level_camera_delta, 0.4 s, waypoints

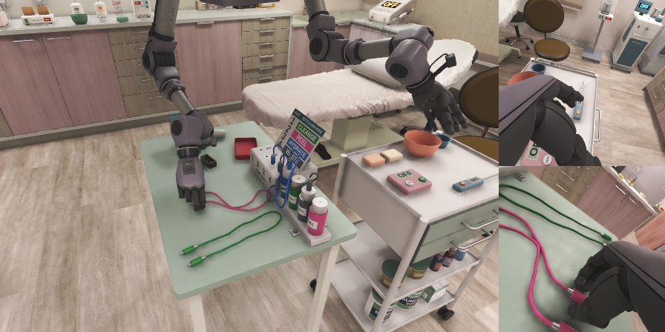R -151 608 697, -2 100 0, 22 0 -97, 26, tips 15 26 125, 22 67 125, 5 67 125, -11 40 66, -27 38 59. L 528 361 699, 36 71 -61, -68 -25 -69, 96, tips 15 12 123, 26 -105 124, 5 -106 125, -16 -106 122, -40 -102 103. Base. Camera 623, 0 57 82, 100 0 0

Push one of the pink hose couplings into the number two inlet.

R499502500500500500490t500506500i500495500m500496500r500500500l500500500 L500500500 B500500500
